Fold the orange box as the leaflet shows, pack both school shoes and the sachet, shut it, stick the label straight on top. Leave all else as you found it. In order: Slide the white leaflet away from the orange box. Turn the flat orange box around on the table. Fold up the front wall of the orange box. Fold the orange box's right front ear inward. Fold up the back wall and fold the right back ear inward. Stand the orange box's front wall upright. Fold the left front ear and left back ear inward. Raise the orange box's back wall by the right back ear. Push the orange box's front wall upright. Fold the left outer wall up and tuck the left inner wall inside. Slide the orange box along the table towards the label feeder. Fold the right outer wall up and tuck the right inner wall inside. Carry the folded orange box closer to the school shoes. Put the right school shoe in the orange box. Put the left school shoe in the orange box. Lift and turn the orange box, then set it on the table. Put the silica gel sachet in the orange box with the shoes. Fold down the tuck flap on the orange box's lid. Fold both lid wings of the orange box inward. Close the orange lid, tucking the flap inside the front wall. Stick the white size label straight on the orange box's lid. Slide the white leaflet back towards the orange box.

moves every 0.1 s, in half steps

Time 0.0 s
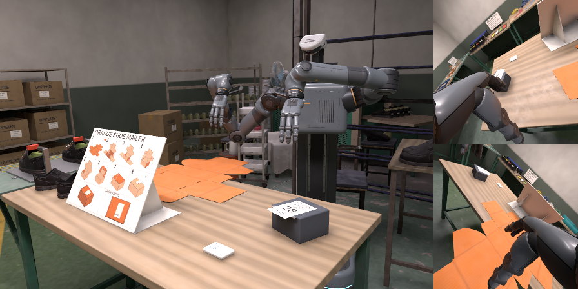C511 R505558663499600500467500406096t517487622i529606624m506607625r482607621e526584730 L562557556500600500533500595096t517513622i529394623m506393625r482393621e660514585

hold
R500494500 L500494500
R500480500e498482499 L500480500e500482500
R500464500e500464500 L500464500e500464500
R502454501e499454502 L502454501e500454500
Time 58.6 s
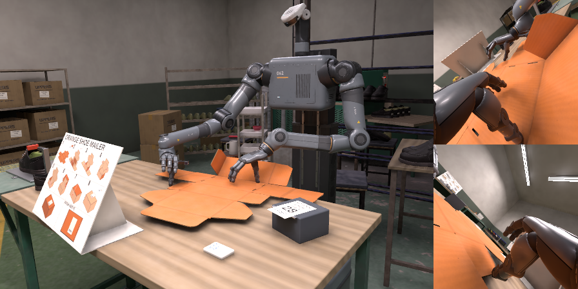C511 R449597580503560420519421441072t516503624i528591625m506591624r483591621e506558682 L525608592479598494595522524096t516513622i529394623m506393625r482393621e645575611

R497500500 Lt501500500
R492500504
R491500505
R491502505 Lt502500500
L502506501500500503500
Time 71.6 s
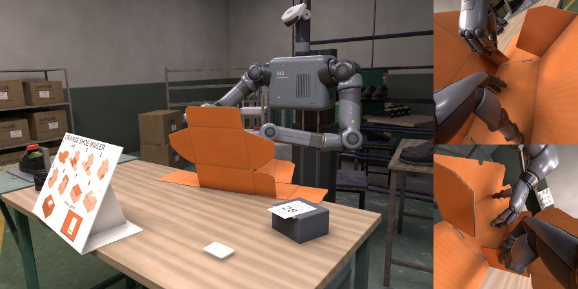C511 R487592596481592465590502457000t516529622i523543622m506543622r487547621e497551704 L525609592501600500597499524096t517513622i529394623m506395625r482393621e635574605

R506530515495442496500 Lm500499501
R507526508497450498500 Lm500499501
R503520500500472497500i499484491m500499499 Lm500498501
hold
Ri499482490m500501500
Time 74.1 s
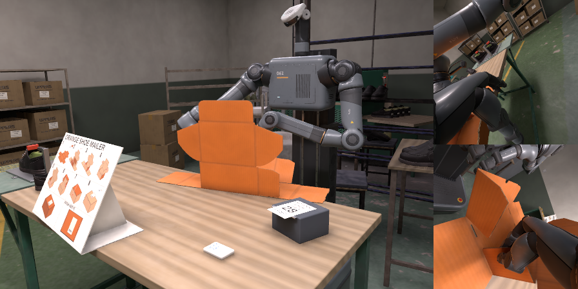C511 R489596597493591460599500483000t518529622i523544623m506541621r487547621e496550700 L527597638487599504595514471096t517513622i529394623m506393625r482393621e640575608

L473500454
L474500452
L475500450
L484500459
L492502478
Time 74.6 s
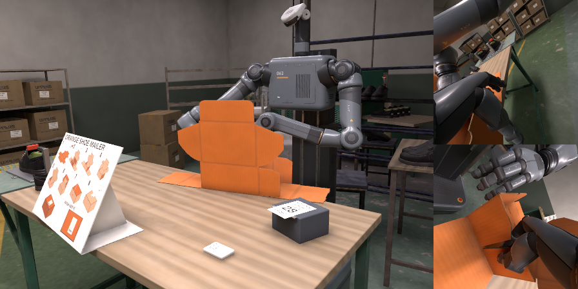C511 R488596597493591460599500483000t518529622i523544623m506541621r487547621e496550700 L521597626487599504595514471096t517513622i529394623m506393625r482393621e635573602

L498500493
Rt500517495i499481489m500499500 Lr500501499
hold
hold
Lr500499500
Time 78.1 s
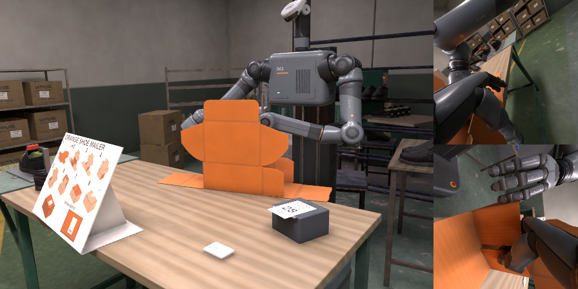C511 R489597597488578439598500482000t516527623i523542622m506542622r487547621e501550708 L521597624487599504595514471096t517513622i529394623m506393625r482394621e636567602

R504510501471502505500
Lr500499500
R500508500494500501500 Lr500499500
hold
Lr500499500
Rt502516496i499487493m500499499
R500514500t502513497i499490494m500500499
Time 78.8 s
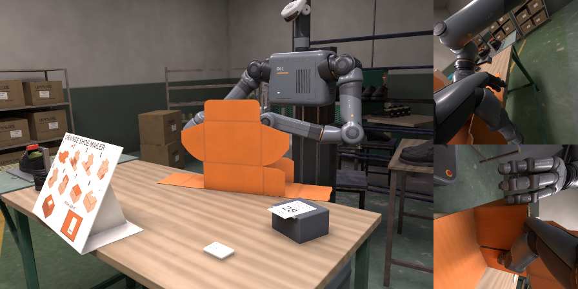C511 R490597597487572431598500481000t517527623i523541621m506542622r487547621e505552712 L521597624487599504595514471096t517513622i529394623m506393625r482392621e636567602

R500518500t501510498i499492496m500501500
R500522500t501509498i500494497
R498524499t502509498 Lr500501500
R498522499t503508499i500495498
R497522500t502509498i500499500
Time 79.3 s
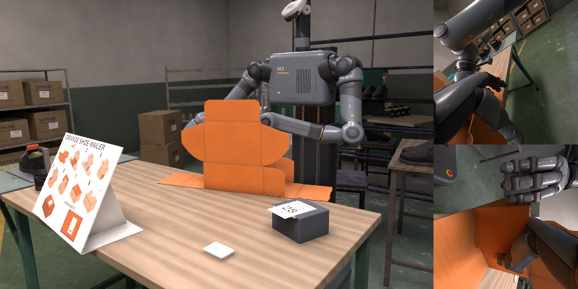C511 R490598597486572432598500481000t516525623i523541621m506543622r487547621e505552712 L521597625486599503595514471096t517513622i529394623m506393625r482393621e636567602

R497524500i500501500m500501501
R499524502
R499524502
Rt502508499
R499524502
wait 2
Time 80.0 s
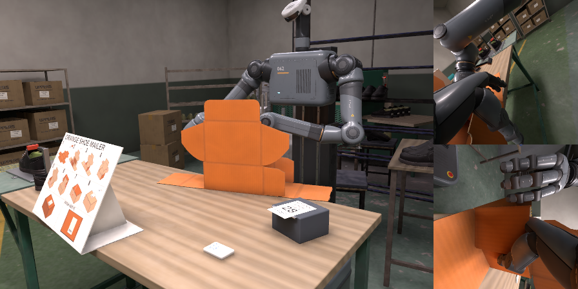C511 R490598597486573433598500480000t516526623i523541621m506544623r487547621e505552711 L521597624486599504595514472096t517513622i529394623m506393625r482393621e636567602

R502524501493502499500 L539466505504478501500
R503522500493504499500 L579430509508454503500
R506520502492506501500 L593430494506444505500
R507520501492506501500 L586448468505444504500
R506520499494506501500 L574468431506446499500
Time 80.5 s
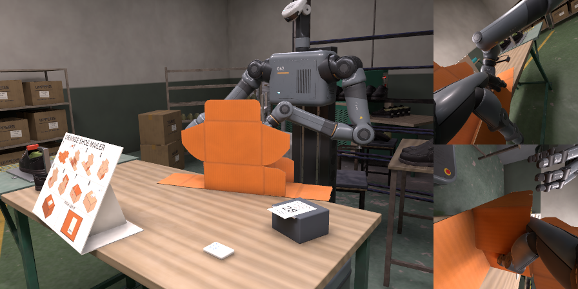C511 R490599596483573434597500476000t515526623i523541621m506544623r487547621e506553712 L539583623481598502598518508096t517513622i529394623m506393625r482393621e654570617

R504520501494506501500 L566480399506448499500
R504518501493504499500 L564494385508454499500
L566508386511458499500
R502518501494500501500t502508498 L557526397511464499500
L543542412511472499500
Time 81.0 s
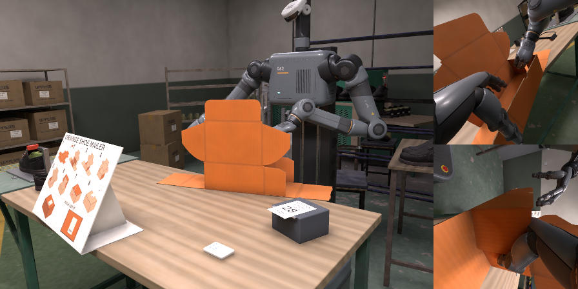C511 R491599596481572434596501473000t515526623i523541621m506544623r487547621e507553713 L555583596480598504586515548096t517513622i529394623m506393625r482393621e669566624

L523562434511482496500
L504572450511492496500
L473556446511504496500
L447532438512512494500
R502518501 L422512457508516496500
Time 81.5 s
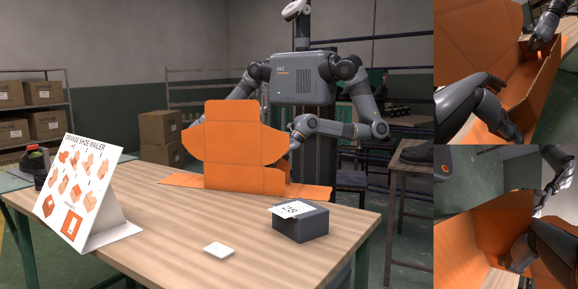C511 R491599596480572434596501472001t515525623i523541621m506544623r487547621e507554713 L554596580484598514585506552096t517514621i529394623m506393625r482393621e665566615

L411504484503516500500
L433502501503504502500t500498501
L469502504506486505500
L525500491510462510500
L570502476513446513500t500498501
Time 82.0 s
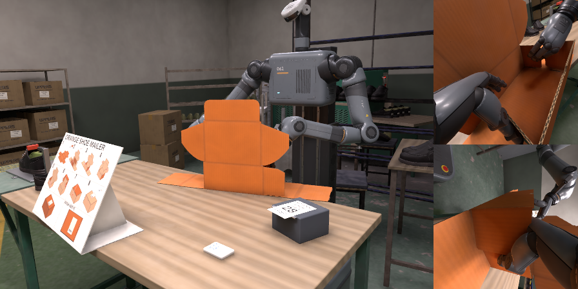C511 R491599596480573434596501472001t515525623i523541621m506544623r487547621e507554713 L543597577479596519581506558096t517513622i529394623m506393625r482394621e655569613

L585502472513440513500
L579502473512438514500
L574504474509436515500t500501500e525484605
L571504471507438513500e522480586
L563504461506450515500e524482551
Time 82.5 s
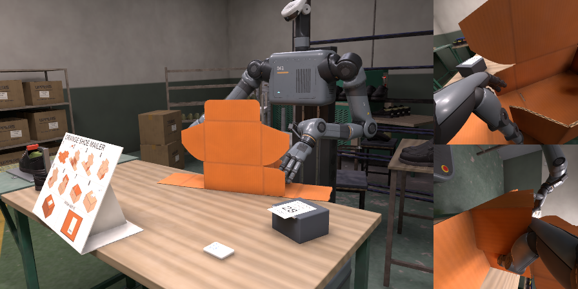C511 R491599596480572434596501472001t515525623i523541621m506544623r487547621e507553713 L563597570458590510535506593096t517513622i529394623m506393625r482393621e664566640

L553508455506466515500e525488517
L530506468504482508500e517492501
L510502487e507498498
hold
hold
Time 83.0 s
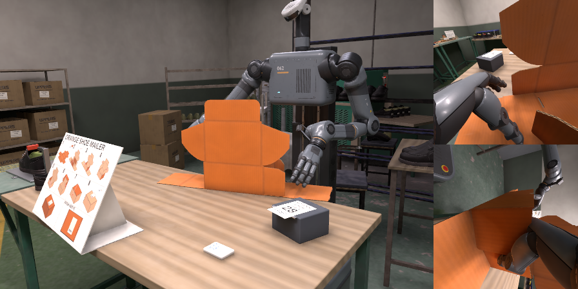C511 R491599596480573434596501472001t515525623i523541621m506544623r487547621e507553713 L570597563450586505519505598096t517513622i529394623m506393625r482393621e668565642

hold
hold
L496502499
L494502498
hold
hold
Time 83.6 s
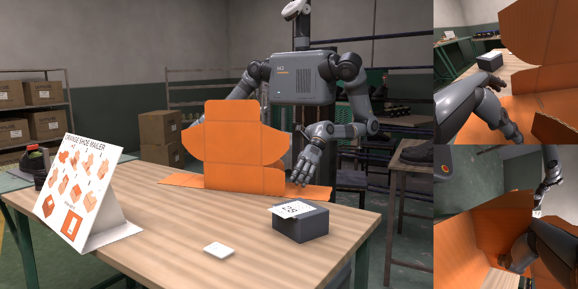C511 R491599596480573434596501472001t515525623i523541621m506544623r487547621e507553713 L570597563450587505520505598096t517513622i529394623m506393625r482393621e668565642

hold
R502520501496504499500t503515497i500497499m500499499 L491502465500518500500
R503524500496508499500t504523493i499493496m500496497 L481502437500536500500
R507526498494506501500t504523493i499492496 L464498452500548500500
R508526499494504501500 L454498494498548499500
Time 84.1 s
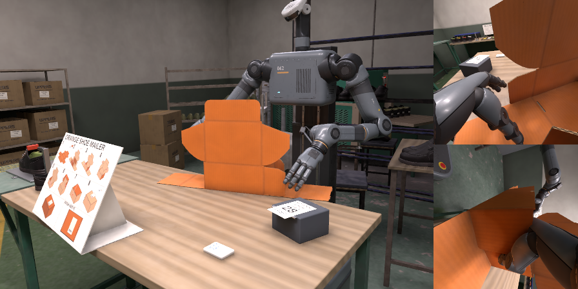C511 R491599595477573435595501468000t515528622i523542622m506542622r487547621e508554714 L566598555453587516541505591096t517513622i529394623m506393625r482393621e672564622

R504526501 L477494546495528494500
R503526502494502498500 L501494577493506487500
L485494572492490481500e478518551
R500526503 L449494552492484478500
R497526500496498499500 L416494543493482477500
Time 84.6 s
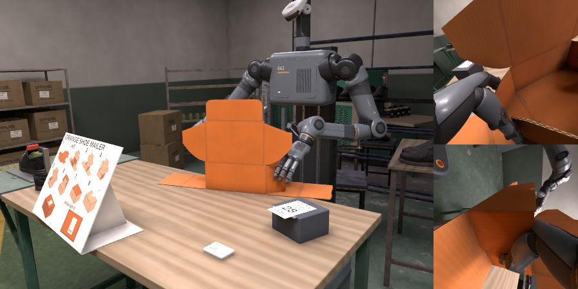C511 R492600595476572435594501466000t514528622i523542622m506543622r487547621e509554714 L560596570465593514547504588096t517513622i529394623m506393625r482393621e668566625

L395496547493482477500e380536498
L390494554492490478500e390520462
R500524500 L392496561492500481500e403508445
R503524500 L417498545494506485500i499505502e424502461
L443498531496508489500t502501500i499506502
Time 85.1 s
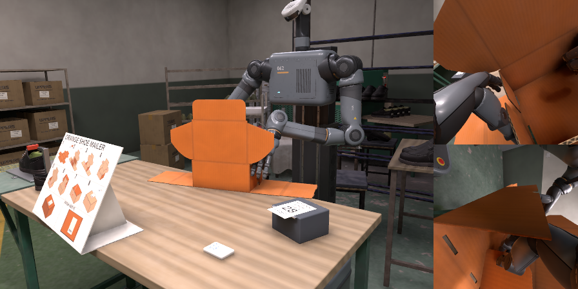C511 R491601596476571434594501466000t518527622i523540621m506543622r487547621e509554715 L537596581484599502536503593096t516512622i529392623m506393625r482393621e642571618

L463496515
L484498498
Ri500496497m500503500r500504500 L496500482
L499500479
L500500487i500499500
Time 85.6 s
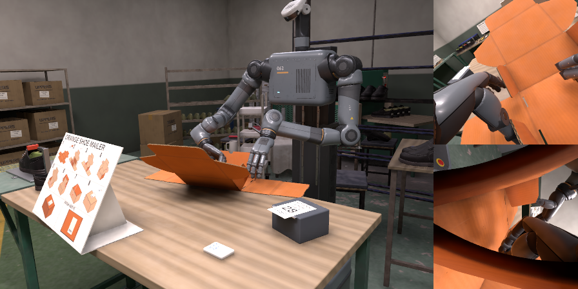C511 R492603596477571433594500467000t517534621i523544622m506544621r487551621e510555715 L534596579486599502539503592096t517513622i529396624m506393625r482393621e637571616

hold
L500500500i500499499
Rt500493502i501507502m500506503 Lt500499500
Rt500501502
Ri501506502 L503500500
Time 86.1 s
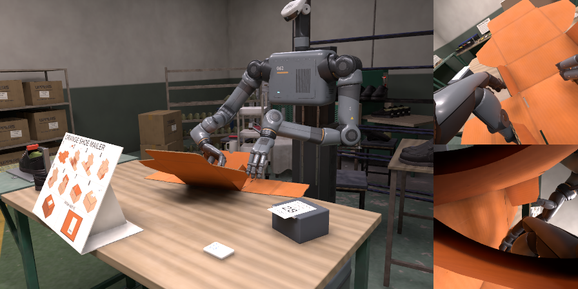C511 R492603596477571433594500467000t517533623i524550624m506550624r487551621e510555715 L534596579486599502539503592096t517512622i529398625m506393625r482393621e637571616

R501502498503502500500t500504501m500502501 L510496500500500503500i501495498e515500494
R502502497506502499500t500505501 L525486497502504507500e535498487
L550468491504514508500i501493497e562494485
Rt500505500 L565448485502526507500e577488479
R501496498497500500500t500503499i500499500 L558432481499544502500i500496499
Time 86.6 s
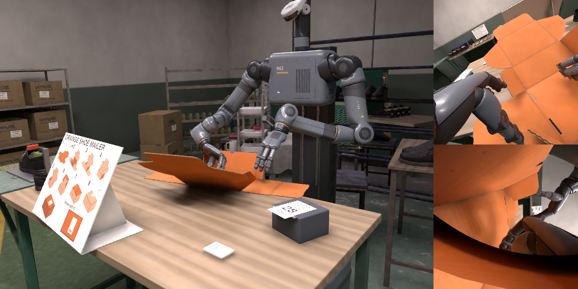C511 R492603595477573435594500466000t517539624i524552625m506551625r487551621e509555714 L545587577481598507552504585096t517512622i529396624m506393625r482393621e650569613

R498494499493500502500t502513495i499493497m500497498 L543430480496558499500i500498499
R498492499492500504500t503521491i499487495m500494497 L540446481492562501500
R498490499492500504500t503519492i499488495 L546468483489562504500
R498490499493500502500t502509497i499493498m500498499 L559482483488562509500
R500492497493500502500t501500499i500498499m500501500 L570490481489562511500
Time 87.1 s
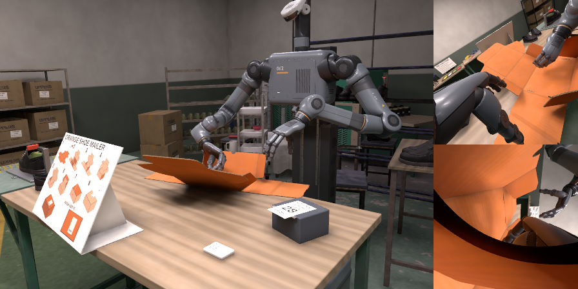C511 R491600595475567431594500467000t516542623i524551625m506550624r487551621e510555716 L559576572482598508590513542096t517512622i529394623m506393625r482393621e671558600

Rt501500499i500499499 L576496481489560511500
Rt500501499 L568498482489552511500
R500500500i500499500m500499500 L540498488492530507500
hold
R499500502
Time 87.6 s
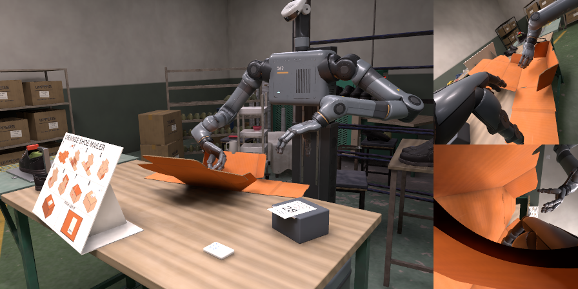C511 R492600594475566430594500467000t516540622i524552625m506550624r487551621e511555716 L570575569478597507597521511096t517512622i529394623m506393625r482393621e689541595

Rt501502500
Ri500498499 L500502500
hold
L503502500
hold
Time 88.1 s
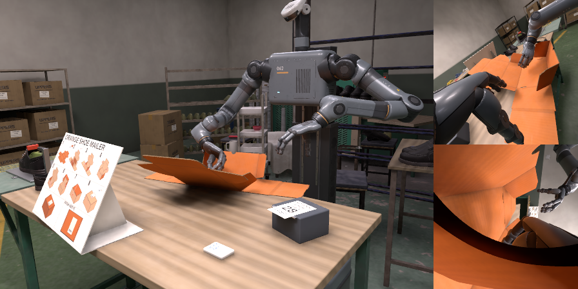C511 R491600594475567430594500466000t516540623i524551625m506550624r487551621e511555716 L570575569478597507597521512096t517512622i529394623m506393625r482393621e688541595

R502500501t501503499i500498499 L502500501
hold
hold
Rt501503500
hold
hold
hold
hold
hold
hold
Rt500502499
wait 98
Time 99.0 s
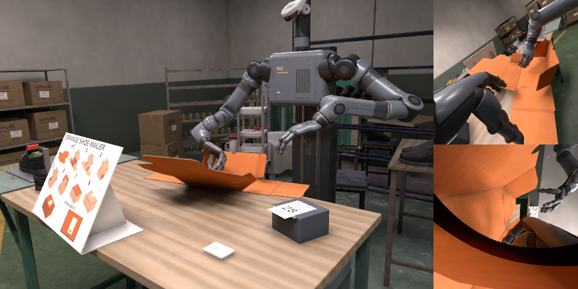C511 R492600595475567430594500467000t516541623i524552624m506550624r487551621e511555716 L570575570478597507597521512096t517512622i529394623m506393625r482393621e689541595

R496460502m500501500r500501500 L485508529497492508500t499491502i499508502m500503500r500503500
R490426503501502498500t500493501i501507501m500508501r499510501 L469514557493484515500t499485502i499513502m500508500r501508500
R487436507508502496500t500475502i502525502m500527503r498525502 L463512570488480519500t500483501i499515501m500512500r501512500
R487464507518504494500t500465501i503534501m500536501r497534500 L463512567488480519500t500487500i499511500m500512500r501512500
R482490506535506484500t500470499i502526500m500527499r498525499 L463516557488482519500t500489500i499510500m500512500r501512500
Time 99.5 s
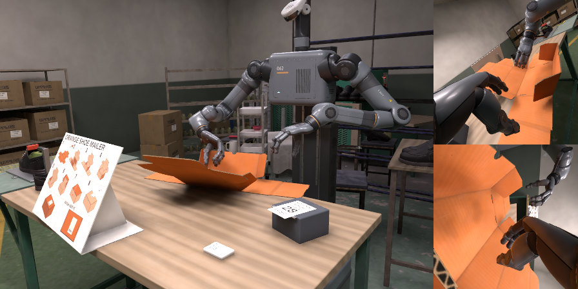C511 R490588596475572435594500465038t516520625i526574627m506574627r485575623e506551716 L562578583466594497591534523071t517495624i527410625m506405625r483406621e685554615

R480512510551508476500i502517498 L466524547488482519500t500491500i499511500m500512500r501512500
R477524510558510474500m500507499r499507499 L467528540489482517500t500491500i499511500m500512500r501512500
R476534512558512474500 L469526534491484515500i500504500m500512500r501512500
R477554513558512474500 L469528527493488512500i500505500m500505500r500505500
R479568511555510475500 L468532521493490509500t500498500m500505500r500504500
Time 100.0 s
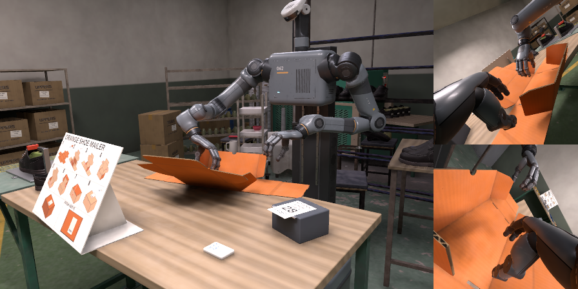C511 R484597601491598481589499455071t516503623i528591625m506591625r484590621e496545699 L553585593454587483581549532045t517484624i526422625m506422625r485423621e675561645

R488562506539506482500 L471536515495492506500t500499500i500502500m500501500
R497548500519504492500 L473540512499496504500t501491499i500505499m500504499
R500536500 L477542510t500499500i500501500m500501500
R499524502 L478540508t500494499i500504499m500503499
R499516502 L486526505t499503500i500498500m500500501
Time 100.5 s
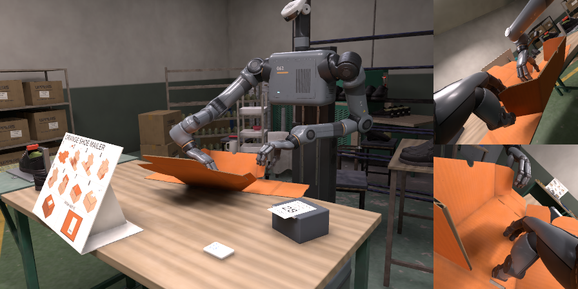C511 R482608602500600499588500452071t516503623i528591625m506591624r484591621e497545688 L545595596451585480578553534036t517479623i526427625m506425624r485424621e665562654

R499514502502500501500t501500500
R499514502
hold
Rt501500501m500501501 Lm500500499
hold
L497500498
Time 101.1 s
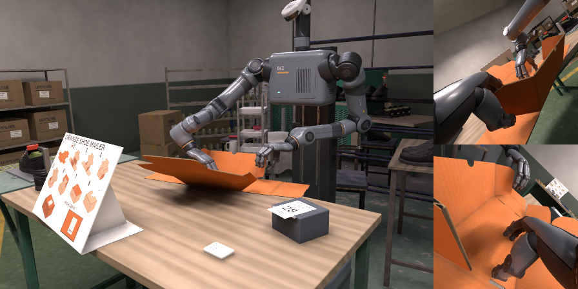C511 R482608602500600499588500452072t516502624i528591625m506590624r484591621e497545688 L545596596451585480578553534040t517481623i526425624m506425624r485424621e665562654

Rm500502501
L497500498
Rt501500500
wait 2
R499518502m500503501 L474496495503502490500
R499520502 L449490491509504479500e460534431
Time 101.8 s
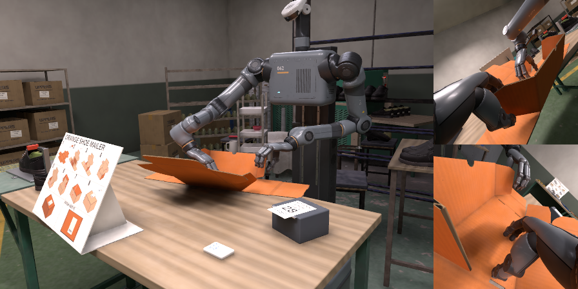C511 R482608602499600499588500452071t517502624i528591625m506590624r484591621e497545688 L543596596453586481579550534040t516481623i526425624m506425624r485425621e663564653

R499522502 L438488492513510467500e451542374
R499524502t501500499 L437494496516518459500e441534345
L441496505514520463500e428518361
Rm500504502 L445498515510520467500e425506401
Rt501501500 L448500528507518475500t501499500e430498428
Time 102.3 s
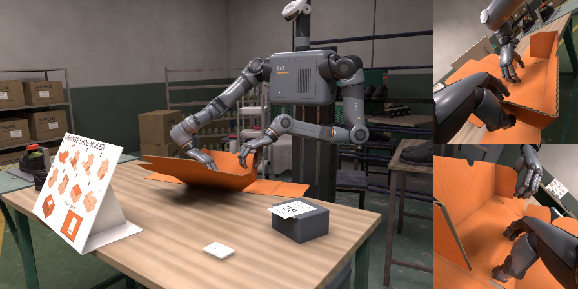C511 R482608602500600499588500452072t517502623i528591624m506590624r484591621e497545688 L529595597482598495595519525041t516483623i526425624m506425624r485425621e646571620

L452500536505516481500e439492438
Rm500504502 L461504538504514485500t502498500e453490446
Rt501501501 L468510541504514488500t502498501e463488456
Rm500505502 L476516544503514492500t502497501e471492475
L482520546502514494500e478492480
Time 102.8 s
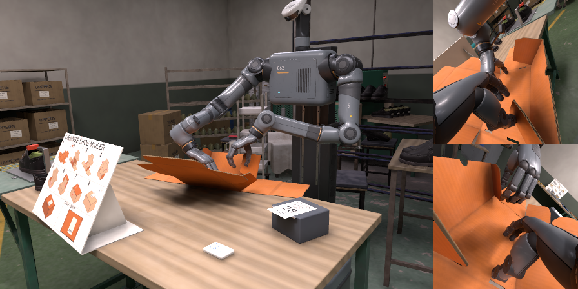C511 R482608602500600499588500452072t517502623i528591624m506590624r484591621e497545688 L521597608495600499599505512041t517482624i526425624m506425624r485425621e633568607

Rt501502501 L487526546501510493500e482492478
L491530538501508493500
Rm500506502 L493520522
L497508508
L498504499503500500500t501499499
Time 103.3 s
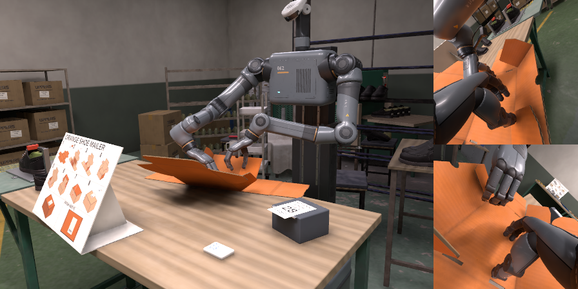C511 R482608602500600499588500452071t517503624i528591624m506590625r484591621e497545688 L519601617500600500600500506039t517480624i526425624m506425624r485425621e630567605

Rt501501500 Lt501500499
hold
Rm500507501 Lt500501500
hold
L495502496t500501500
Rt501501499 L495504496
L495504496t500501500
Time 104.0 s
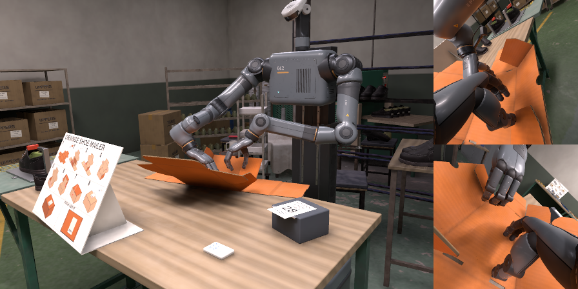C511 R482608602500600499588500452072t517503623i528591624m506591624r484591621e497545688 L519602617500600501600500506039t517481623i526425624m506425624r485425621e630567605

Lt500501500
hold
hold
Rt501500501 L493484469499498502500t500496500i500504500m500504500r500505500
L490464441499494504500
L492450423504492508500t500496500i500504500m500504500r500505500
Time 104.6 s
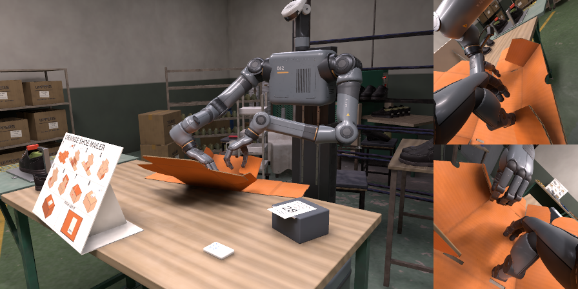C511 R482608602500600499588500452072t517503623i528591624m506591624r484591621e497545688 L518598611498600500600502508034t517479623i526428624m506428624r485428621e630567602

Rm500507502 L496444414509490512500t500496500i500504500m500504500r500504500
L506442404511486516500i500504500m500504500r500503500
L521446395514484518500t500497500
L543470392512486520500t500498500m500501500
L566494389510488523500t501491498i500505499m500502499
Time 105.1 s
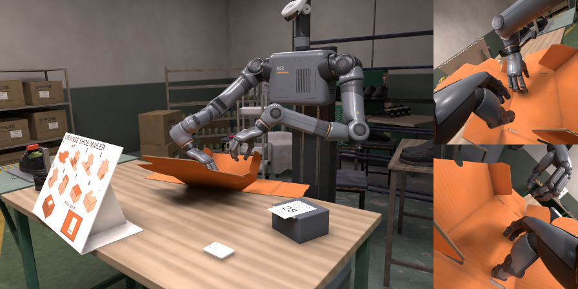C511 R482608602500600499588500452071t517503624i528591624m506591625r484591621e497545688 L523583586482598509597516520025t517475623i525433624m506433624r486432621e640564596

L586508389508490522500t500499500i500501500m500500501
L592514392508492522500t500494499i500503500m500502500
L572518407508492522500t499503501i500498501m500500501
L543528422507492523500
Rm500508501 L514568440505494526500m500499500
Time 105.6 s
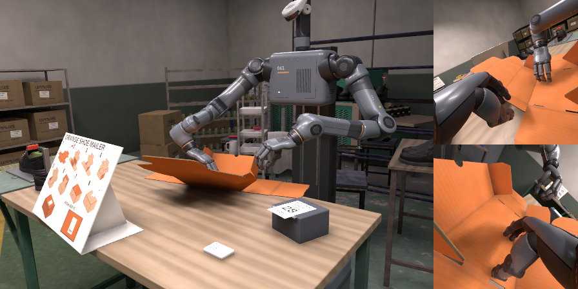C511 R482608602500600499588500452072t517503624i528591624m506590625r484591621e497545688 L541585562462592513590533529020t517471623i525435625m506434625r486432621e664559595

L495602458502496527500i500499500
L482596484501496518500
Rm500508501 L474562510499498504500
L467514533499498492500
Rt501500500 L464476540499498479500
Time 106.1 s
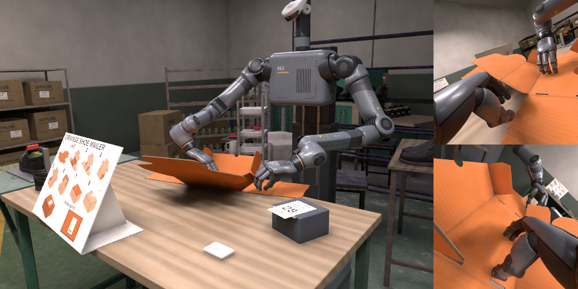C511 R482608602500600499588500452071t517503624i528591624m506591624r484591621e497545688 L538603558450585513584545532023t517473623i525433625m506433624r486432621e661562598

L461462541497498468500
Rm500508501 L456464537494498459500
L446472534492498458500
L438482528489502461500
L432494518488506473500i500499500
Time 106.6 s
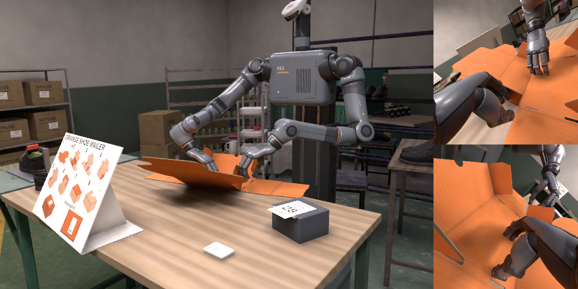C511 R482608602500600499588500452071t517503624i528591624m506591624r484591621e497545688 L526595569481598507594516531023t517473623i525434625m506433624r486432621e641566600

Rt501499500 L431508510488508483500
Rm500508501 L435520502490510487500
L438530495493510489500
L446542491496506492500
L456546491499502494500e460480479
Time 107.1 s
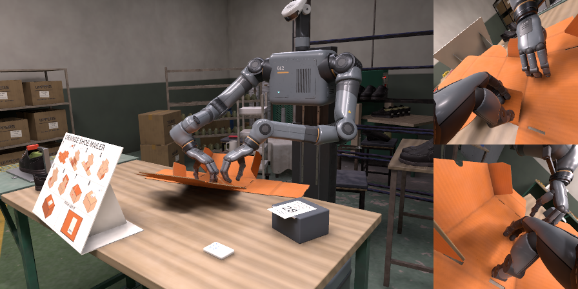C511 R482608602500600499588500452072t517503624i528591624m506591624r484591621e497545688 L511600569494600499597506523023t517473623i525433625m506433624r486432621e623562595

L475532493e482484478
L491514493
hold
hold
hold
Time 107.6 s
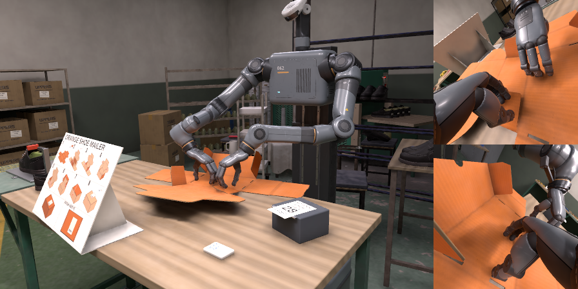C511 R482608602500600499588500452072t517503624i528591624m506591624r484591621e497545688 L508604568494600499597506523023t517473623i525433625m506433624r486433621e621560592

R498500506t501502500i500496500m500501501r500498500 L497504498t500503500i500497500m500497500r500497500
R494474511t500509500i499491500m500493501r501492500 Lt500509500i501490500m500491500r499492500
R489454511494500501500t499512500i499487500m500489500r501489500 Lt500514500i502482500m500486500r499487500
R481444521484500505500t499512500i499487500m500489499r501489500 L502496504t500516500i502477499m500485500r499485500
R465444536469498511500t500510500i499490500m500488499r501489500 L508476519i502481498m500489500r499489500
